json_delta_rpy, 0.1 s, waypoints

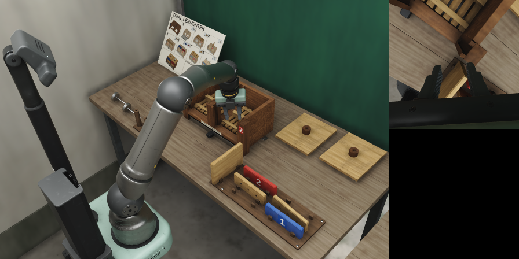R 587 63 207, 10 0 -99, 67 -74 7, 37. Base. Camera -275 -809 1234, 45 60 -66, 74 -66 -9

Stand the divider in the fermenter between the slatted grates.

{"arm": {"position": {"x": -25.8, "y": -12.9, "z": -3.3}, "rotation": {"roll": 0.9, "pitch": -0.7, "yaw": -9.0}}, "base": {"forward": -0.1, "left": 0.2, "turn_left": 0.0}}
